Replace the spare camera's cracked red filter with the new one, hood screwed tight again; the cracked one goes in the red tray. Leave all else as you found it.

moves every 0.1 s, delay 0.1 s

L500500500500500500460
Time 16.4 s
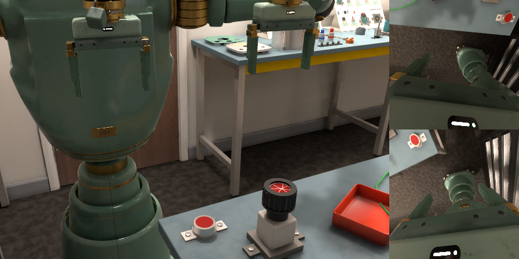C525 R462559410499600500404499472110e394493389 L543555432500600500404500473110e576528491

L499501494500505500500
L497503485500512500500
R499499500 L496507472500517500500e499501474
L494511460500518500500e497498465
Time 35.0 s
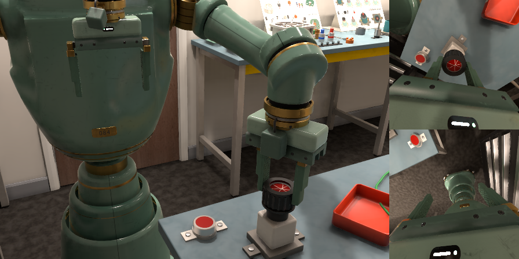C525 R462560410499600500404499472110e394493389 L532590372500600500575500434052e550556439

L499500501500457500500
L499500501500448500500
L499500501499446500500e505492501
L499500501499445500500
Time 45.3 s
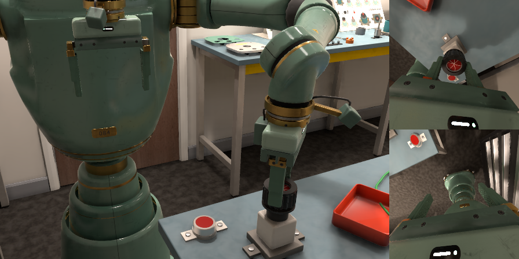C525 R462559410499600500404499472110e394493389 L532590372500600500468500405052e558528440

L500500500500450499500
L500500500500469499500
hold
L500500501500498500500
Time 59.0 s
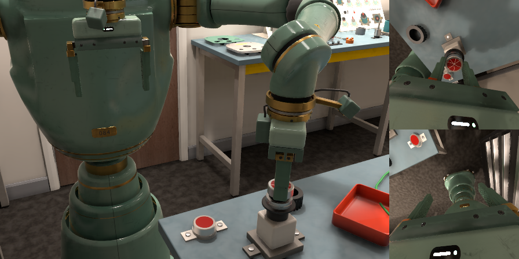C525 R462560410499600500404499472110e394493389 L533587372500600500475500403039e558527440

L531492509
L541500512
L545505514
L545507514
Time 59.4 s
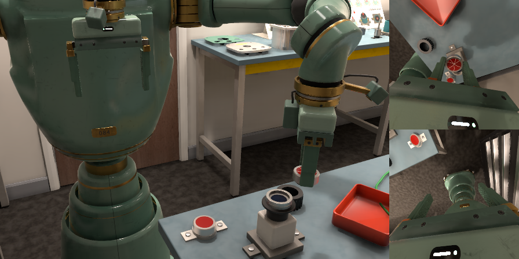C525 R462559410499600500404499472110e394493389 L546584375500600500475500403039e562526446

L545507514
L545507513
L545511513
L543515513
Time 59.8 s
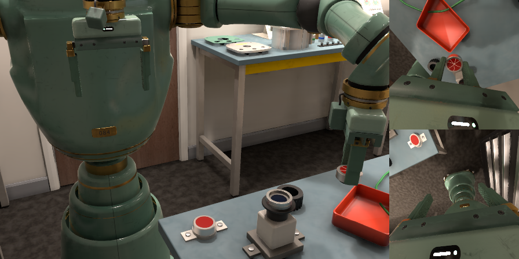C525 R462559410499600500404499472110e394493389 L566587380500600500475500403039e567529453

L535522511
L526527508
L514525504
L505518502
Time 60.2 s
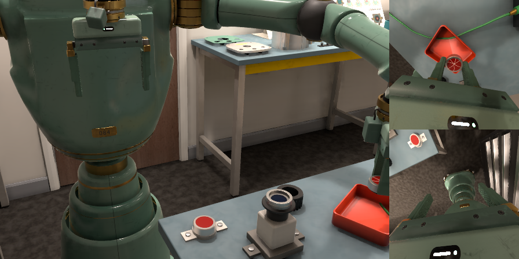C525 R462559410499600500404499472110e394493389 L582597385499600500475500403039e568534456

L500509501
hold
hold
hold
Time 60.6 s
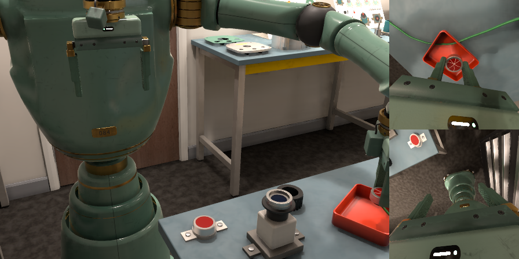C525 R462559410499600500404499472110e394493389 L583602385500600500475500403039e567536456

L497502504
L494506507
L495512506
L498516503
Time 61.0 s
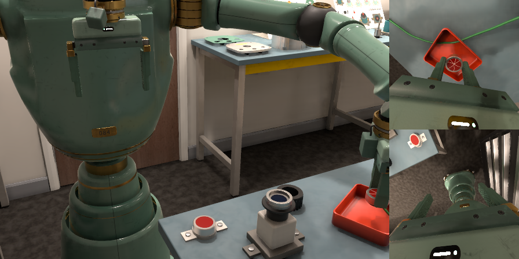C525 R462559410499600500404499472110e394493389 L582604387500600500475500403039e568537458

L500516501
L500513500
L499509501e499501498
L499506500
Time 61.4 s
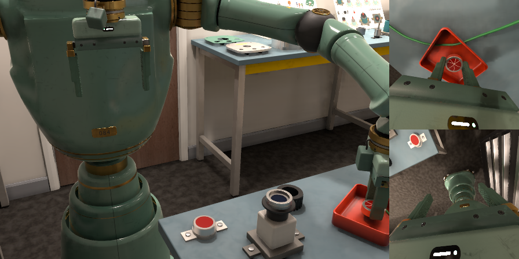C525 R462559410499600500404499472110e394493389 L581611387500600500475500403039e568540457

L500503500
L500503501
hold
hold
L500500501500500500515
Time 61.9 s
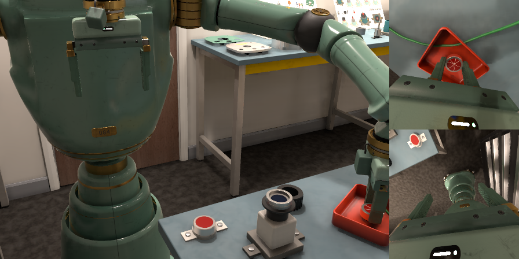C525 R462559410499600500404499472110e394493389 L581612387500600500475500403039e568540457

L500498501
L500489500
L499477500
L497469500
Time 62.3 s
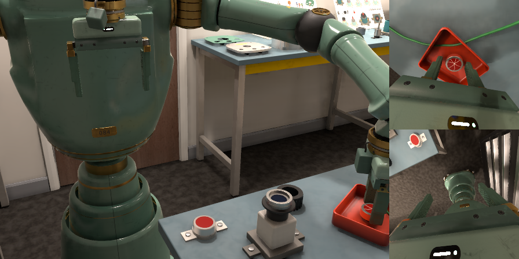C525 R462560410499600500404499472110e394493389 L582611387500600500475500403054e568539457

L494463500
L487459499
L477460498
L465470496
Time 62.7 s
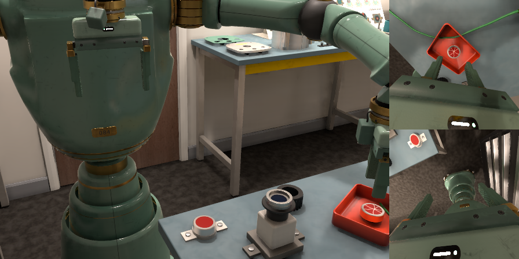C525 R462559410499600500404499472110e394493389 L579595387500600499475500403054e570533460

L456481495
L451491495
L448497494
L448499494e493493485
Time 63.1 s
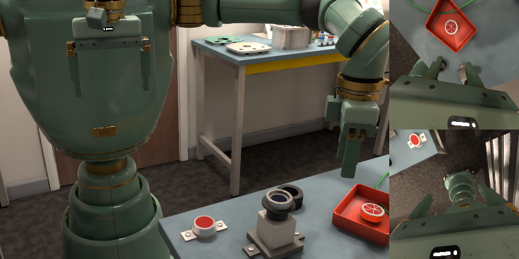C525 R462560410499600500404499472110e394493389 L561586385501600499475500403054e569528458

L448500495
L449499495
L450500495
L450500494
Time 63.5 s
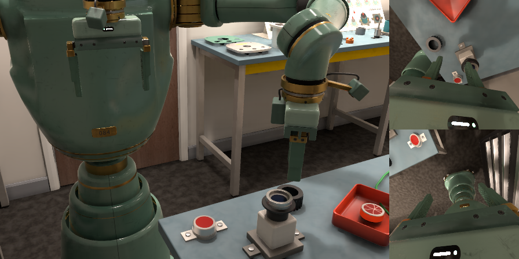C525 R462559410499600500404499472110e394493389 L538585383501600500475500403054e565526451

L449500494
L450504495
L453512495
L461525496
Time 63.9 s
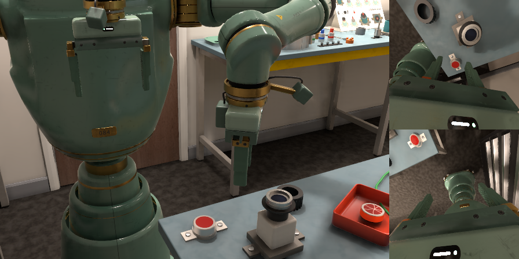C525 R462559410499600500404499472110e394493389 L516586381500600500475500403054e558524441

L471534497
L483536499
L493532500
L498523500
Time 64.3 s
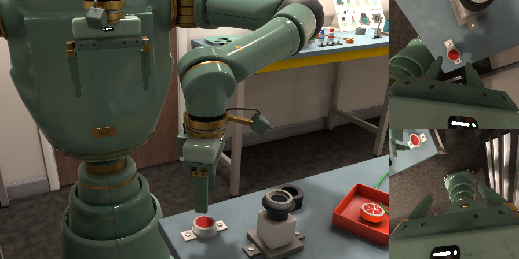C525 R462560410499600500404499472110e394493389 L502602380500600500475500403054e550533433

L500514500
hold
L500501501
hold
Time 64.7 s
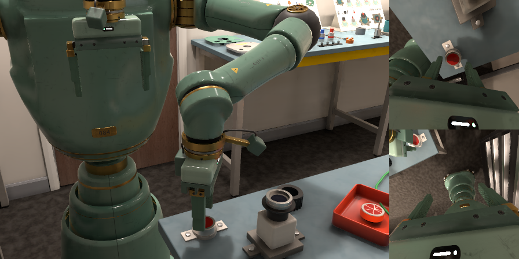C525 R462559410499600500404499472110e394493389 L502607380500600500475500403054e550535432

hold
L501505502
L502510503
L502512502
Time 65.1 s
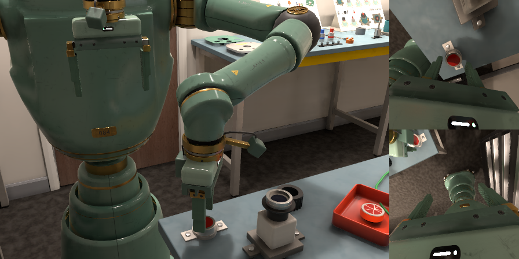C525 R462559410499600500404499472110e394493389 L502609380500600500475500403054e550537433

L501512501
L500507500
hold
hold
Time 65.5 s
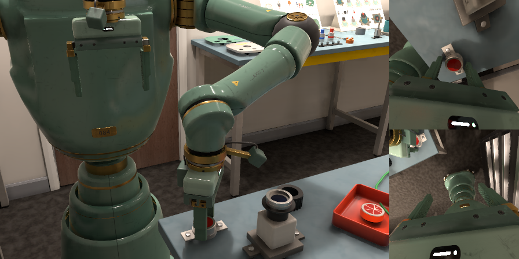C525 R462559410499600500404499472110e394493389 L502613380500600500475500403054e550539433

L500499501500500500460
L500500501500500500460
L500500500500500500460
hold
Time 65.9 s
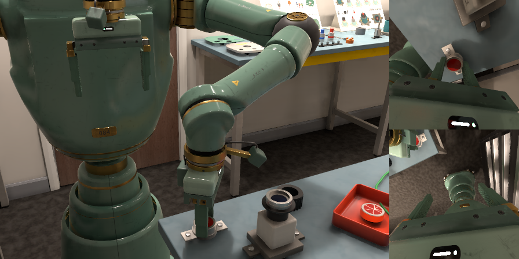C525 R462559410499600500404499472110e394493389 L503613380500600500475500403039e550539433

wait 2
L499493501
L499486501
L500477500
L502470500
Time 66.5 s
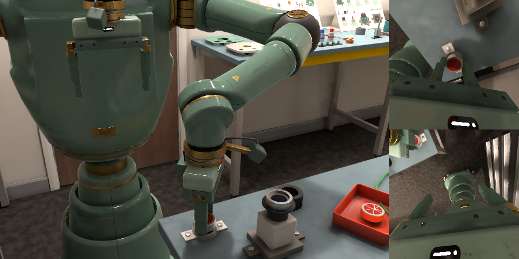C525 R462560410499600500404499472110e394493389 L502609380500600500475500403039e551535433

L506460498
L511454497
L520456495
L531463492
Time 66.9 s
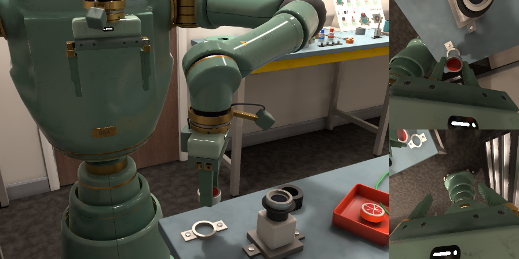C525 R462559410499600500404499472110e394493389 L506591379500600499474499403039e554525436

L541477489
L546491488
L543499489
L535503491
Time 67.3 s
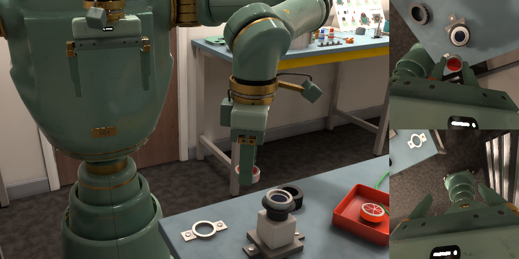C525 R462560410499600500404499472110e394493389 L524583374499600500475500403039e557523440

L522507494
L509509498
L502506500
hold
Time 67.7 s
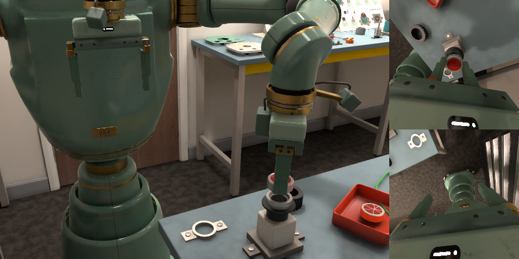C525 R462559410499600500404499472110e394493389 L532585372500600500475500403039e558526440

hold
hold
L500502500
L500505500500499500500
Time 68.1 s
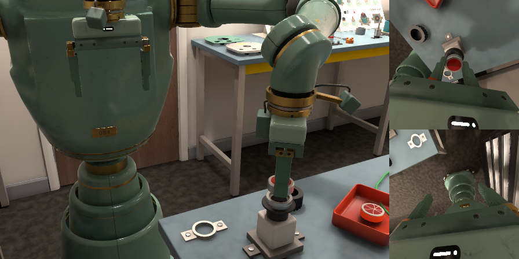C525 R462559410499600500404499472110e394493389 L533586372500600500475500403039e558526440

L499506500500495500500
L500505500500491500500
L500503500499489500500
L500503501499489500500
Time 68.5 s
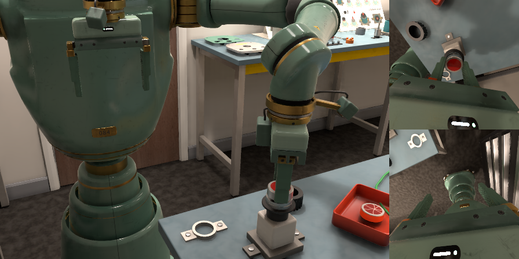C525 R462559410499600500404499472110e394493389 L532589371500600500484500401039e557527440

L500503501500489500500
L500503500500489500500
L500502500500493500500
hold
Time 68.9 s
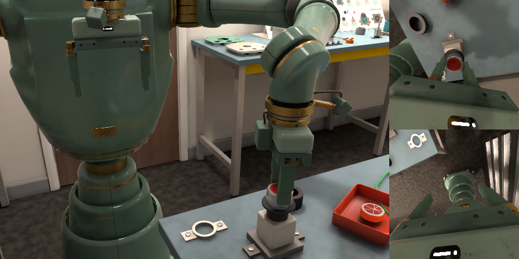C525 R462559411499600500404499472110e394493389 L532590371500600500500500400039e558526440

hold
L500501501500500500515
L500499501
L500492500
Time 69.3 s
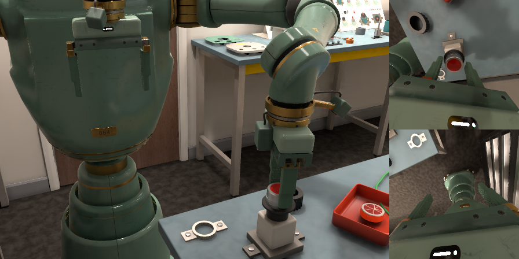C525 R462560410499600500404499472110e394493389 L533590372500600500501500400054e558526440

L500486502500500500516
L504484513
L510485525
L515490536
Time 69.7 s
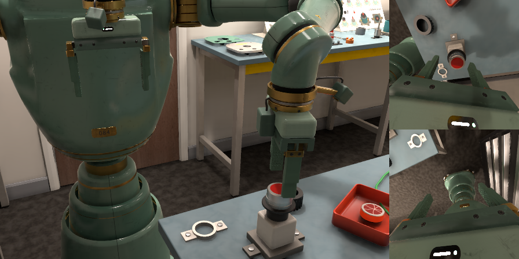C525 R462559410499600500404499472110e394493389 L534584375500600500501500400070e559524442

L518497543
L518507544
L516517540
L513530531
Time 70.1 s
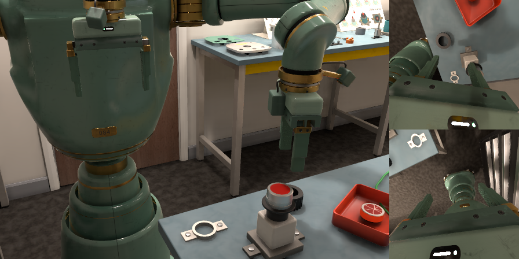C525 R462559410499600500404499472110e394493389 L542585393500600499501499400070e569523459

L509538522
L505536512
L501530506
L500521503
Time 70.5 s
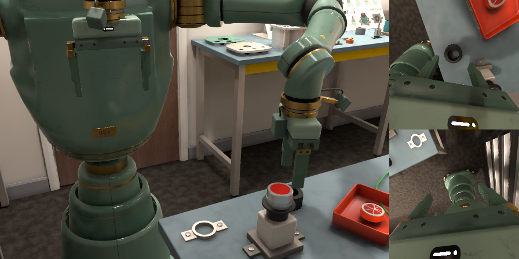C525 R462559410499600500404499472110e394493389 L546600400500600500501500400070e572530467

L500513501
hold
L500501500
hold
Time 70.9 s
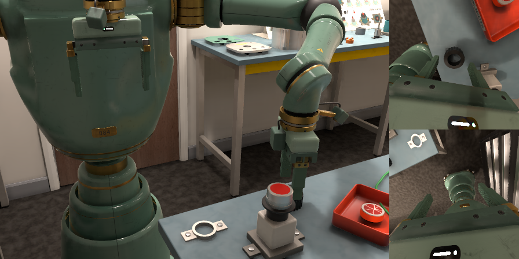C525 R462559410499600500404499472110e394493389 L546605401500600500501500400070e572533467

hold
L500504500
L500509500
L500511501
L500512501
